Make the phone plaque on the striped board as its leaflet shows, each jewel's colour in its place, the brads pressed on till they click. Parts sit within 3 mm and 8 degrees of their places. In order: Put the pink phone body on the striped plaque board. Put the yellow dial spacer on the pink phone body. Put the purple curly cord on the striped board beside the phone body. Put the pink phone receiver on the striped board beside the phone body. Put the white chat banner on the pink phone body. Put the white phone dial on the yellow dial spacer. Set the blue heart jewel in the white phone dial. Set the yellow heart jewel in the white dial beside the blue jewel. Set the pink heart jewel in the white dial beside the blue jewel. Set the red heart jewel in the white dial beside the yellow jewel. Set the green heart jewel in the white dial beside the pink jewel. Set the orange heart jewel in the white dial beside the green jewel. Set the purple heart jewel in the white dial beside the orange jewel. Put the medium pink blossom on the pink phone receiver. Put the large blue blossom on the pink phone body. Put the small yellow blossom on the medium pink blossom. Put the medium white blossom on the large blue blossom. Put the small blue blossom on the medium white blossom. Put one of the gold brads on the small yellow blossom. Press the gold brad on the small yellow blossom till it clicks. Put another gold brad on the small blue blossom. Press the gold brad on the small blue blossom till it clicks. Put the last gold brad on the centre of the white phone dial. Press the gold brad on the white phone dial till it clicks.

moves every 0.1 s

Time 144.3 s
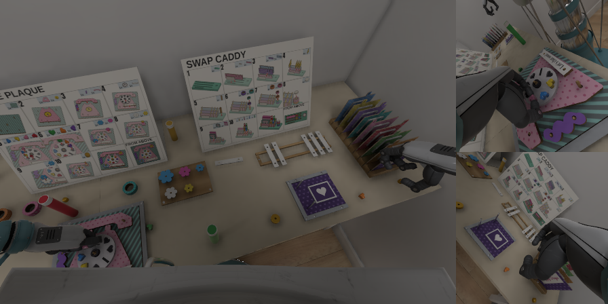C557 R598609304499600500449500586016t517525607i517568608m506544574e628566215 L408646269500600501404500474006t518469607i518440608m507455563e365539231 E500557

Lt500503500i499497500m500500501
Lt499501499i499497499m500501505
Lm500502507
Lm500501507
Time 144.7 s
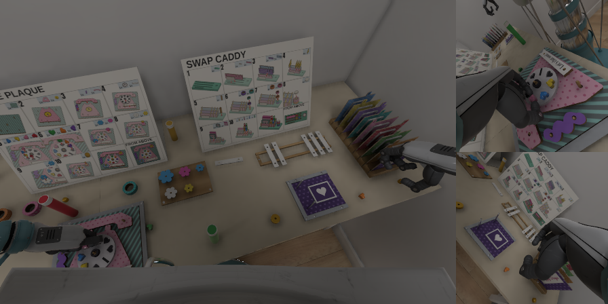C557 R598609304499600500449500586016t517525607i517568608m506544574e628566215 L408646269500600501404500474010t517471606i518436608m507457568e365539231 E500557

L500497500t500499500m499500506
L500492500
L499484503500498500500t500502500i500498500
L499477508500495500500
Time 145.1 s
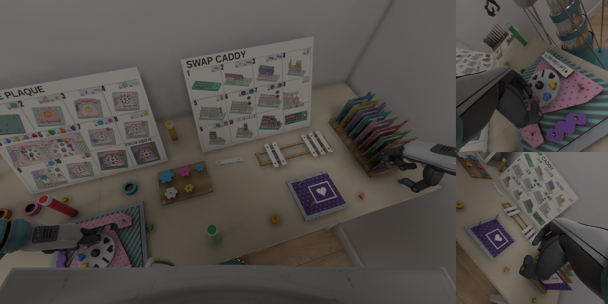C557 R598609304499600500449500586016t517525607i517568608m506544574e628566215 L408643270500600501404501472010t517471606i517435608m506457573e365537230 E500557

L498473517500489500500m500500501
L498472526500483500500
L497472532500478500500e501489492
L496473535500476500500e501491495
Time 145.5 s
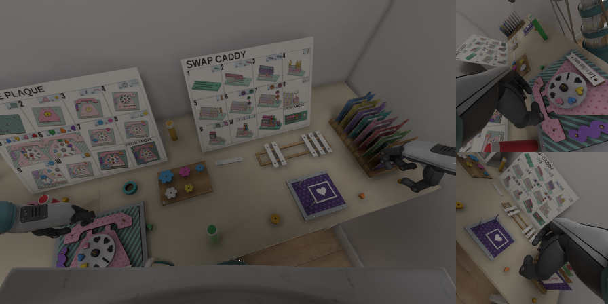C557 R598609304499600500449500586016t517525607i517568608m506544574e628566215 L407631280500600501413500451012t517473606i518434608m506457574e365531226 E500557

L496473537500475500500e501494499
L497473538500475500500
L497473536500476499500
L497474531500478499500
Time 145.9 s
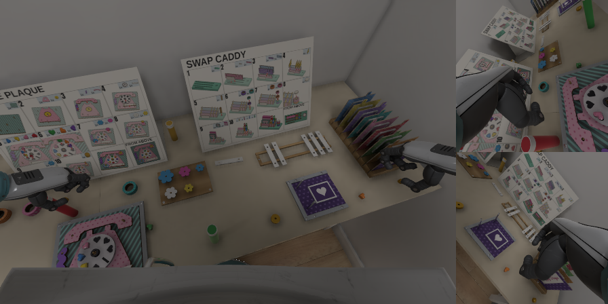C557 R598609304499600500449500586016t517525607i517568608m506544574e628566215 L405619295499600500435500424012t517473606i518434608m506457574e365528226 E500557

L497476524500483500500
L498478516500488500500
L499484509500493500500
hold
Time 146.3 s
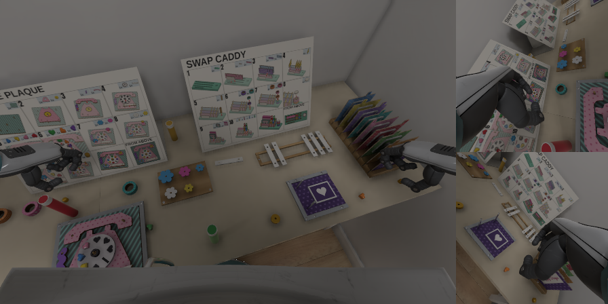C557 R598609304499600500449500586016t517525607i517568608m506544574e628566215 L404610303499600500450500413012t517473606i518434608m506457574e366527226 E500557

L500499501
L499500500
hold
L500500500
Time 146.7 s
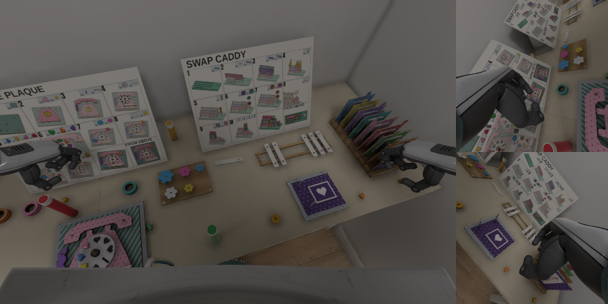C557 R598609304499600500449500586016t517525607i517568608m506544574e628566215 L404610303499600500451500413012t517473606i518434608m506457574e366527225 E500557

B499502500
B495508501
B489517503
B483526505
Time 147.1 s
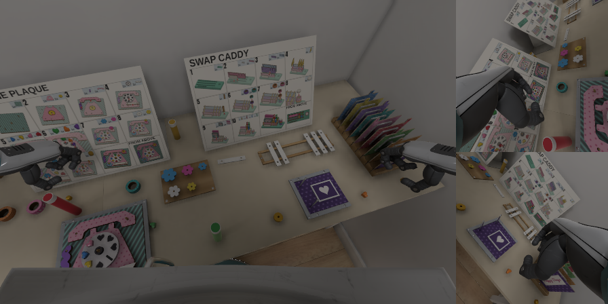C558 R598609303499600500449500586016t517525607i517568608m506544574e627566214 L404610303499600500451500413012t517473606i518434608m506457574e365527225 E500557

B479534507
B475540508
B471546508
B468550509
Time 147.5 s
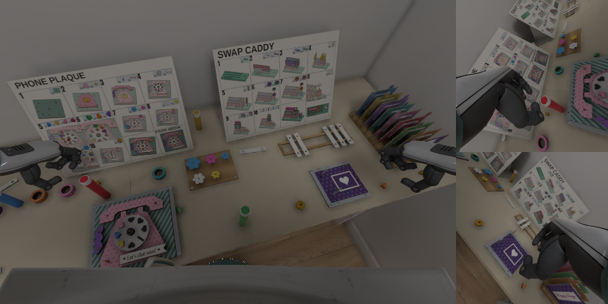C558 R598609304499600500449500586016t517525607i517568608m506544574e628566214 L404610303499600500451500413012t517473606i518434608m506457574e365527225 E500557

B465554510
B464555510
B465555510
B466554510
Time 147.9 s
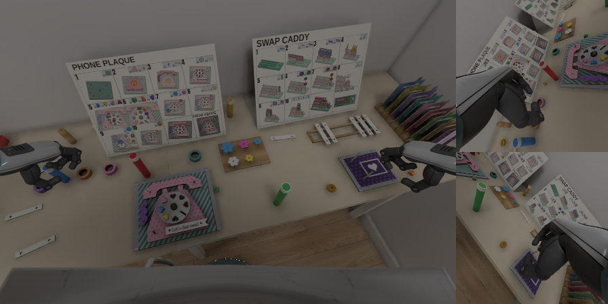C557 R598609304499600500449500586016t517525607i517568608m506544574e628566215 L404610303499600500451500413012t517473606i518434608m506457574e366527226 E500557

B467552510
B469548509
B472543508
B476537507
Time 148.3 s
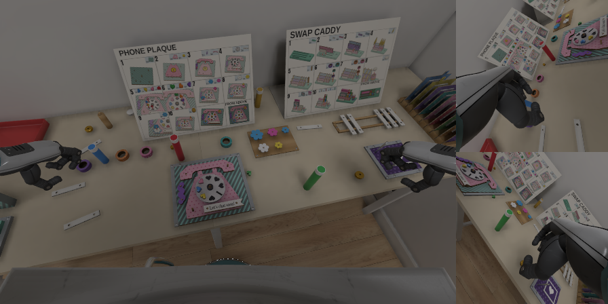C557 R598608304499600500449500586016t517525607i517568608m506544574e629566215 L404610303499600500451500413012t517473606i518434608m506457574e366527226 E500557

B481530506
B487521504
B492513502
B497506501
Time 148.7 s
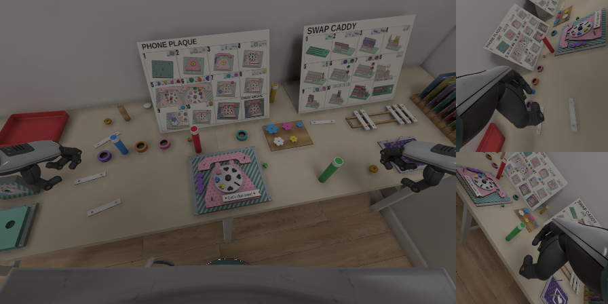C557 R598608304499600500449500586016t517525607i517568608m506544574e629566215 L404610303500600500451500413012t517473606i518434608m506457574e366527226 E500557

B499506501
B498515503
B496527504
B494538506
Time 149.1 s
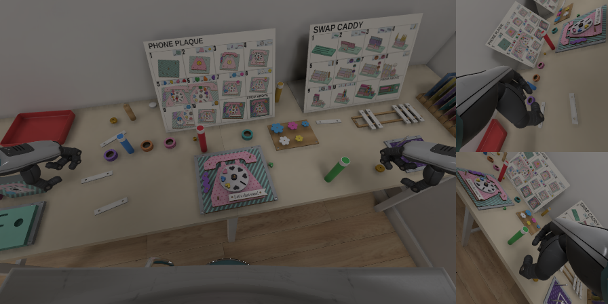C557 R597609304499600500449500586016t517525607i517568608m506544574e627566215 L404610303499600500451500413012t517473606i518434608m506457574e365527225 E500557

B492546507
B491553508
B490558509
B490562510
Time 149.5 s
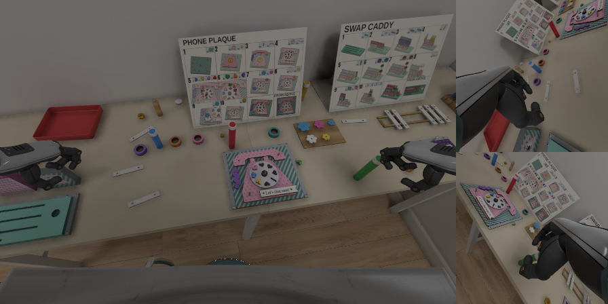C557 R598609304499600500449500586016t517525607i517568608m506544574e628566215 L404610303499600500451500413012t517473606i518434608m506457574e365527225 E500557

B489564510
B489565510
B490563510
B490559510
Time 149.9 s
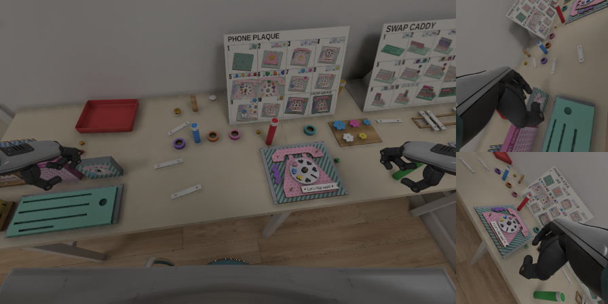C557 R598609304499600500449500586016t517525607i517568608m506544574e628566215 L404610303499600500451500413012t517473606i518434608m506457574e366527226 E500557

B491554509
B492548508
B493540506
B495531505
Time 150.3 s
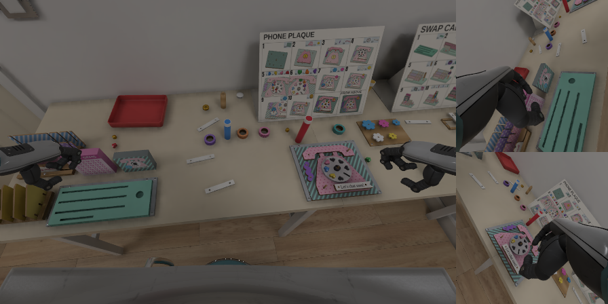C557 R598608304499600500449500586016t517525607i517568608m506544574e629566215 L404610303500600500451500413012t517473606i518434608m506457574e366527226 E500557

B497521503
B499510502
B500505501
B502509501
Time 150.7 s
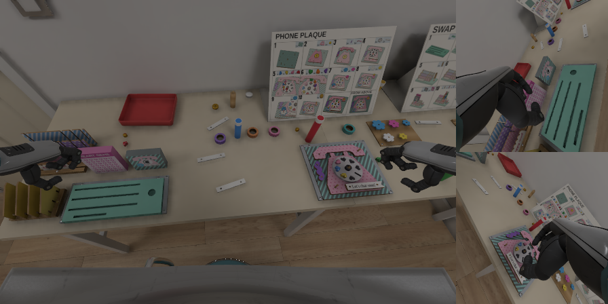C557 R598609304499600500449500586016t517525607i517568608m506544574e628566215 L404610303499600500451500413012t517473606i518434608m506457574e365527226 E500557

B505519503
B508530505
B510540506
B512547507
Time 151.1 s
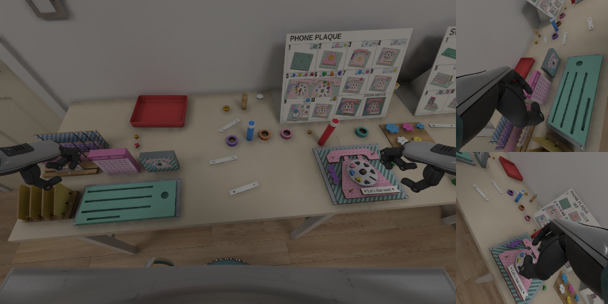C557 R598609304499600500449500586016t517525607i517568608m506544574e628566215 L404610303499600500451500413012t517473606i518434608m506457574e365527225 E500557

B513553508
B514558509
B515562509
B516564510
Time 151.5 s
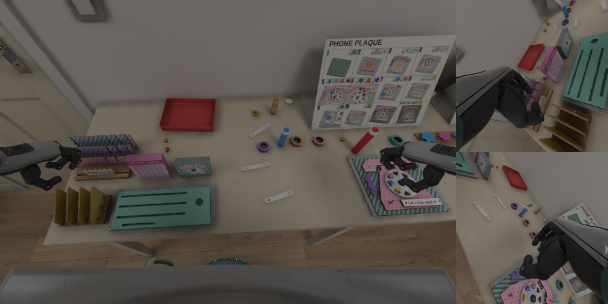C557 R598609304499600500449500586016t517525607i517568608m506544574e628566215 L404610303499600500451500413012t517473606i518434608m506457574e365527226 E500557

B516564510
B516563510
B515560509
B514556508
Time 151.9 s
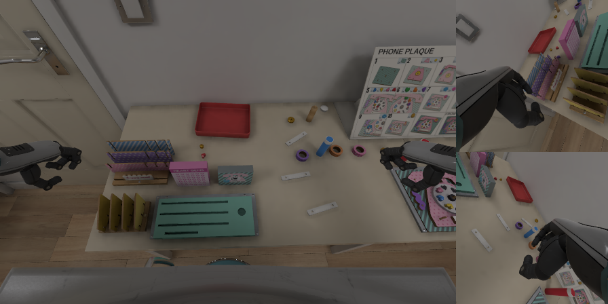C557 R598609304499600500449500586016t517525607i517568608m506544574e628566215 L404610303499600500451500413012t517473606i518434608m506457574e366527225 E500557

B513551508
B511545507
B509537506
B507528504
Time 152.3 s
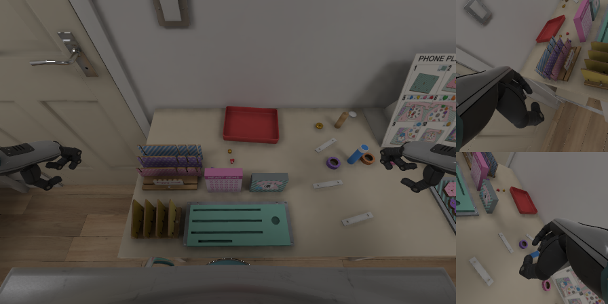C557 R598609304499600500449500586016t517525607i517568608m506544574e629566215 L404610303500600500451500413012t517473606i518434608m506457574e366527225 E500557

B505518503
B503508501
hold
hold
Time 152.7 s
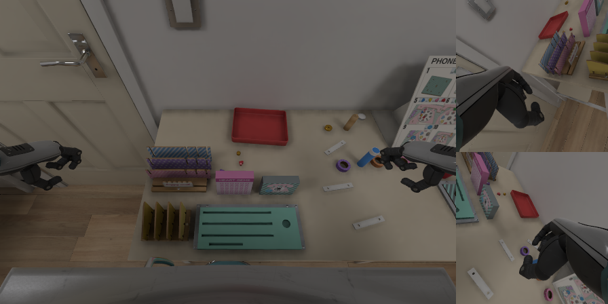C557 R598609304499600500449500586016t517525607i517568608m506544574e629566215 L404610303500600500451500413012t517473606i518434608m506457574e366527226 E500557

hold
hold
R492499503500497500500t500501499i500499500
R485500506500493500500t500502499i500498499
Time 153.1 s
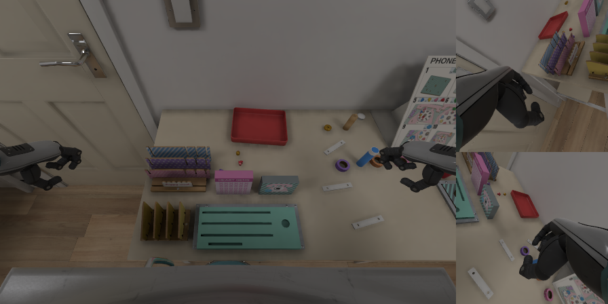C557 R597609304499600500448500585016t517526607i517568608m506544574e629565216 L404610303499600500451500413012t517473606i518434608m506457574e366527226 E500557

R476502510500490500500t500500499i499500500
R470505512500488500500t500501500i500499500
R470505512500487500500
R473505510500488501500
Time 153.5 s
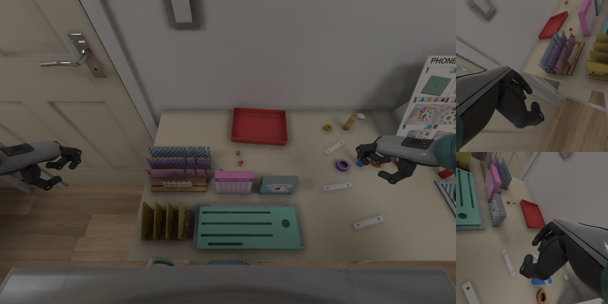C557 R585610308500600499434500575014t517527606i517567607m506544574e633559227 L404610303499600500451500413012t517473606i518434608m506457574e366527226 E500557

R476506509500489501500
R475507510500489500500e496512526
R470508513501487500500e486540524
R463508515501485501500
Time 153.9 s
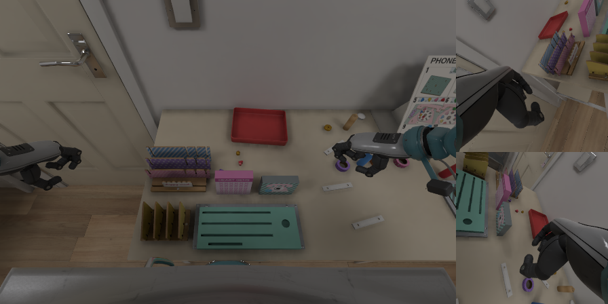C557 R574613313500600499422500563014t517527606i517567607m506544574e631562239 L404610303499600500451500413012t517473606i518434608m506457574e366527226 E500557

R460509516500483501500
R456510517500481500500
R454512518500480500500
R454512518500481500500
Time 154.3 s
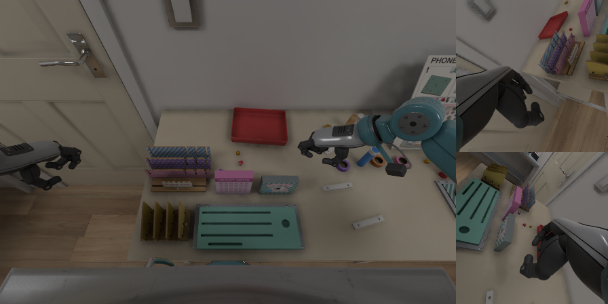C557 R556617320500600499408500539014t517527606i517567607m506544574e619579255 L404610303499600500451500413012t517473606i518434608m506457574e366527225 E500557

R455512518501481500500
R456513518501481500500
R456515518500481500500
R456516517500481500500
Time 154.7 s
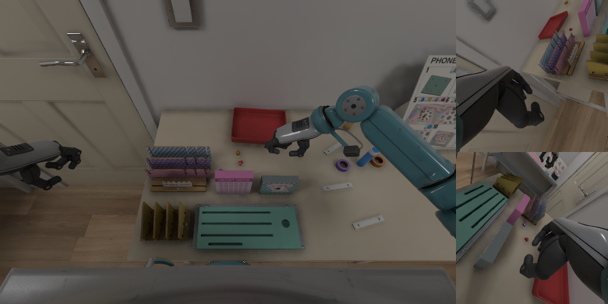C557 R536623327500600499401500512014t517527606i517567607m506544574e602585272 L404610303499600500451500413012t517473606i518434608m506457574e366527225 E500557

R456518517501482500500
R458520516501483500500
R463522514500484500500
R470523512500487500500
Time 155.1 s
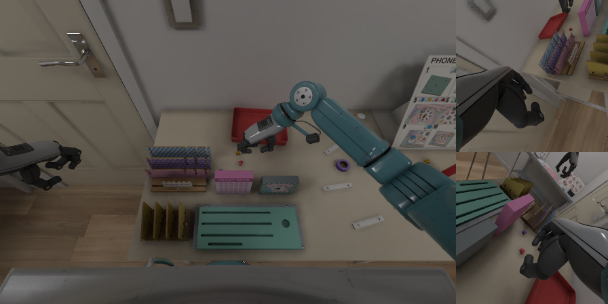C557 R519632334500600499401500486014t517527606i517567607m506544574e583586284 L404610303499600500451500413012t517473606i518434608m506457574e366527225 E500557

R480523508501492501500
R489521504501496501500
R496514501500498500500
hold
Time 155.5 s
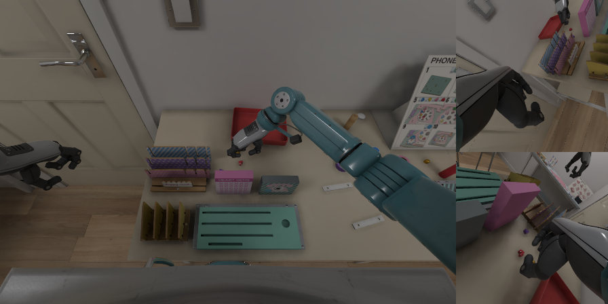C557 R513640336500600499403499477014t517527606i517567607m506544574e574586287 L404610303499600500451500413012t517473606i518434608m506457574e366527225 E500557

R500500501
hold
R500500500
R497503500
R495507500501501500500
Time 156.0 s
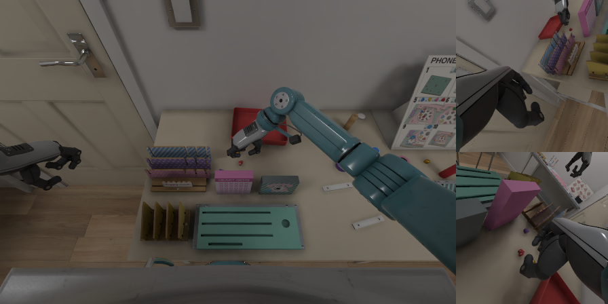C557 R512641336500600499403500477014t517527606i517567607m506544574e574586287 L404610303499600500451500413012t517473606i518434608m506457574e366527225 E500557

R493509499
R494509499
R496512500
R498515500
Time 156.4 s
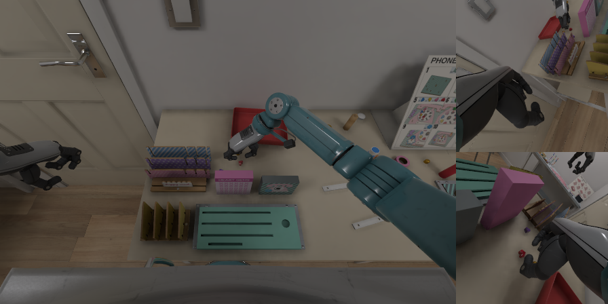C557 R510645336500600500402500478014t517527606i517567607m506544574e571587287 L404610303499600500451500413012t517473606i518434608m506457574e366527225 E500557

R499515500
R500513500
R501509500
R500506500
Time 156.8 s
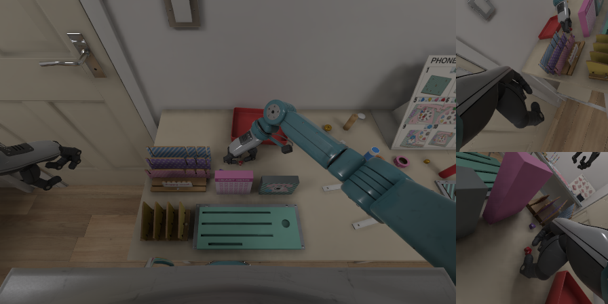C557 R510650336500600499402500478014t517527606i517567607m506544574e569588286 L404610303499600500451500413012t517473606i518434608m506457574e366527225 E500557

hold
R500502500
Rt500502500i500498500
Rt501504500i501495500
